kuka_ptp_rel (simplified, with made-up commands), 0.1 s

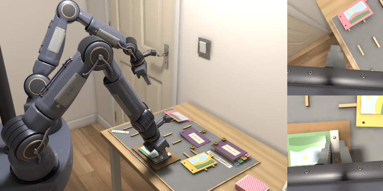R joints -31 55 -26 104 -110 -7 -79, 540 -65 43, 41 19 -89, 41 -91 0, 18. L joints 5 27 -5 94 146 -34 -4, 569 339 192, 41 11 -90, -20 -96 -21, 0. Torso joints 534. Base. Camera 270 -1051 805, 17 88 -44, 98 -20 -2

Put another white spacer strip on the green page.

R: PTP_REL {A1 -0.04, A2 0.02, A3 -0.03, A4 -0.01, A5 -0.03, A6 -0.01, A7 0.06}
R: GRIP(32.9)
L: GRIP(0.2)
